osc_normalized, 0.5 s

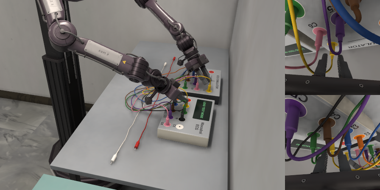R 611 -77 95, 47 58 -66, -78 63 0, 22. L 665 112 98, 67 -25 -70, 36 93 2, 22. Base. Camera 888 -1051 751, -37 76 -54, 90 43 0

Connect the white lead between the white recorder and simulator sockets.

[-0.200, -0.353, 0.364, -0.442, 0.110, 0.230, 0.59, -0.405, 0.240, 0.325, 0.597, -0.273, -0.267, 0.59, 0.000, 0.000, 0.000]
